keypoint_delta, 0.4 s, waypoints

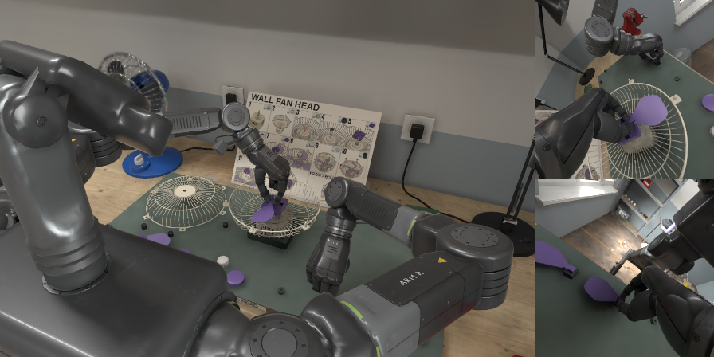R 132 667 547, -2 100 -5, -40 -5 -91, 0, tips 15 37 124, 16 57 125, 7 45 63, -10 43 56, -22 42 51. L 7 574 772, 0 100 -3, -92 1 39, 0, tips 15 -37 124, 16 -57 125, 7 -45 63, -10 -42 56, -22 -42 51. Base. Camera 714, 0 55 83, 100 1 0

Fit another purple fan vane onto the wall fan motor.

R500500500t501514495i502486494m500500500r500500500l500500501 L497501507505501490505500489t502485494i502514495r500500500l500500500 B500500500
